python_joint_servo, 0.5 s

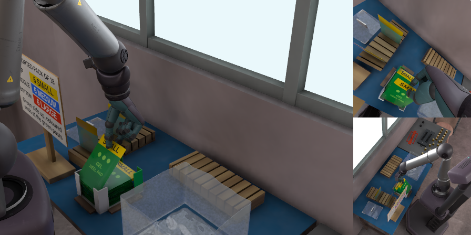R joints 5 17 33 123 -19 37 29, 353 149 145, -47 -11 -88, 86 18 -48, 0, tips 15 37 124, 16 56 126, 6 45 64, -10 42 58, -22 41 52. Torso joints 683. Base. Camera 51 -711 707, 43 77 -48, 87 -49 1
arm.servo_j([0.081, 0.291, 0.572, 2.143, -0.339, 0.642, 0.512])
arm.gripper.move(0.000)
arm.move_thumb(0.015, 0.037, 0.124)
arm.move_index(0.016, 0.056, 0.126)
arm.move_middle(0.006, 0.045, 0.064)
arm.move_ring(-0.010, 0.042, 0.058)
arm.move_little(-0.022, 0.041, 0.052)
torso.move(0.683)
base.move(0.000, 0.000, 0.000)

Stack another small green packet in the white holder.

arm.servo_j([-0.067, 0.421, 0.403, 2.174, -0.579, 0.385, 0.703])
arm.gripper.move(0.015)
arm.move_thumb(0.015, 0.025, 0.124)
arm.move_index(0.015, 0.068, 0.125)
arm.move_middle(0.006, 0.044, 0.069)
arm.move_ring(-0.010, 0.041, 0.064)
arm.move_little(-0.021, 0.039, 0.057)
